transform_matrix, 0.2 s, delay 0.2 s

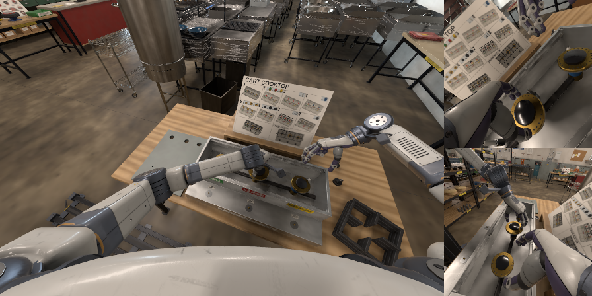R 441 -390 1012, -44 23 -87, 46 89 0, 81, tips 15 0 124, 24 94 127, 6 98 125, -10 40 66, -21 39 59. L 474 -173 930, 0 -2 -100, -81 58 -1, 72, tips 15 -3 124, 24 -90 125, 7 -90 125, -10 -40 66, -21 -39 59. Base. Head 0 52. Camera 125 -1 1524, 62 0 -79, 0 -100 0
right matrix: -0.770 0.462 -0.441 0.441 0.400 0.887 0.230 -0.390 0.497 0.000 -0.868 1.012; gripper: 0.081; thumb: 0.015 0.000 0.124; index: 0.024 0.094 0.127; middle: 0.006 0.098 0.125; ring: -0.010 0.040 0.066; little: -0.021 0.039 0.059
left matrix: -0.584 -0.812 -0.001 0.474 -0.811 0.584 -0.015 -0.173 0.013 -0.008 -1.000 0.930; gripper: 0.072; thumb: 0.015 -0.003 0.124; index: 0.024 -0.090 0.125; middle: 0.007 -0.090 0.125; ring: -0.010 -0.040 0.066; little: -0.021 -0.039 0.059
base: 0.000 0.000 0.000
head: -0.001 0.907

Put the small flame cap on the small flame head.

right matrix: -0.770 0.461 -0.441 0.441 0.401 0.887 0.229 -0.389 0.497 0.000 -0.868 1.012; gripper: 0.057; thumb: 0.015 0.011 0.124; index: 0.023 0.085 0.125; middle: 0.006 0.086 0.125; ring: -0.010 0.041 0.066
left matrix: -0.634 -0.771 -0.054 0.471 -0.769 0.637 -0.061 -0.098 0.082 0.003 -0.997 0.949; gripper: 0.073; thumb: 0.015 -0.002 0.124; middle: 0.007 -0.091 0.125; little: -0.022 -0.039 0.059
